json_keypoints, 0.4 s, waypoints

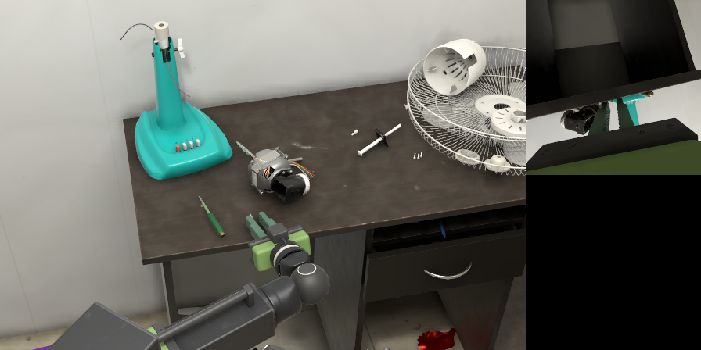R -7 -759 16, 80 -53 -28, 55 84 0, 17. Camera -718 263 1314, 41 -60 -68, -83 -55 -1
{"arm": {"points": [-103.4, -696.1, 49.1, -17.0, -774.7, 16.1, 3.2, -743.9, 16.1]}}

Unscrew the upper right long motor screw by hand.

{"arm": {"points": [-121.4, -714.1, 68.6, -26.8, -788.5, 56.3, -12.4, -763.2, 50.3]}}
